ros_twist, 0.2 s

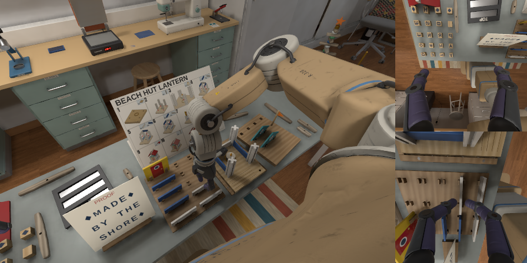R 309 -257 64, 0 0 -100, -100 8 0, 15, tips 0 -16 146, 0 15 146. L 345 222 344, 0 0 -100, 0 -100 0, 126, tips 0 75 146, 0 -74 147. Base. Head -38 48. Camera 78 -49 679, 52 -41 -75, -62 -79 0

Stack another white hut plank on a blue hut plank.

right_twist: {linear: {x: -0.001, y: -0.001, z: -0.023}, angular: {x: 0.00, y: 0.00, z: 0.00}}
right_gripper: {position: 0.015}
right_thumb: {thumb_x: 0.000, thumb_y: 0.000, thumb_z: 0.000}
right_index: {index_x: 0.000, index_y: 0.000, index_z: 0.000}
left_twist: {linear: {x: 0.000, y: 0.000, z: 0.000}, angular: {x: 0.00, y: 0.00, z: 0.00}}
left_gripper: {position: 0.126}
left_thumb: {thumb_x: 0.000, thumb_y: 0.000, thumb_z: 0.000}
left_index: {index_x: 0.000, index_y: 0.000, index_z: 0.000}
cmd_vel: {linear: {x: 0.000, y: 0.000}, angular: {z: 0.00}}
head: {pan: 0.00, tilt: 0.00}
